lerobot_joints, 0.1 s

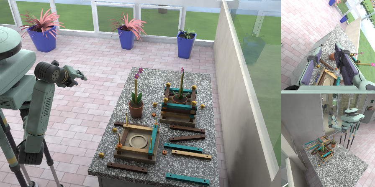R joints 62 95 -22 101 -40 102 -59, 518 3 336, 9 78 -62, 69 39 60, 37. Torso joints 612. Base. Camera 967 -903 967, -14 79 -59, 99 17 0
{"j1.pos": 62.2, "j2.pos": 95.0, "j3.pos": -22.3, "j4.pos": 101.1, "j5.pos": -39.8, "j6.pos": 101.9, "j7.pos": -59.0, "grip.pos": 31, "t1.pos": 611.5, "forward.pos": 0.0, "left.pos": 0.0, "turn_left.pos": 0.0}

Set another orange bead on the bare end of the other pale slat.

{"j1.pos": 66.7, "j2.pos": 99.2, "j3.pos": -28.7, "j4.pos": 108.4, "j5.pos": -42.3, "j6.pos": 102.2, "j7.pos": -48.7, "grip.pos": 31, "t1.pos": 611.6, "forward.pos": 0.0, "left.pos": 0.0, "turn_left.pos": 0.0}
